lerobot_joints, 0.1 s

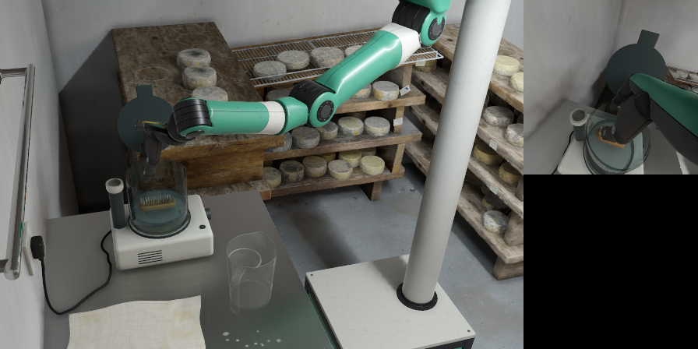R joints -23 66 43 -47 -104 107, 872 161 1152, 34 -7 -94, -1 -100 7, 28, tips 21 25 153, 22 91 155, 9 54 93. Camera 955 1423 1966, -24 -80 -56, -96 27 3
{"j1.pos": -23.5, "j2.pos": 65.6, "j3.pos": 42.5, "j4.pos": -46.7, "j5.pos": -103.6, "j6.pos": 106.7, "grip.pos": 23, "thumb_x.pos": 21.3, "thumb_y.pos": 24.6, "thumb_z.pos": 153.3, "index_x.pos": 22.1, "index_y.pos": 91.2, "index_z.pos": 154.6, "middle_x.pos": 8.6, "middle_y.pos": 54.2, "middle_z.pos": 93.0}

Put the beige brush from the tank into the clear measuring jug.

{"j1.pos": -23.6, "j2.pos": 64.1, "j3.pos": 39.5, "j4.pos": -46.1, "j5.pos": -100.5, "j6.pos": 110.2, "grip.pos": 24, "thumb_x.pos": 21.4, "thumb_y.pos": 23.4, "thumb_z.pos": 153.3, "index_x.pos": 22.0, "index_y.pos": 91.2, "index_z.pos": 154.6, "middle_x.pos": 8.5, "middle_y.pos": 54.2, "middle_z.pos": 92.5}
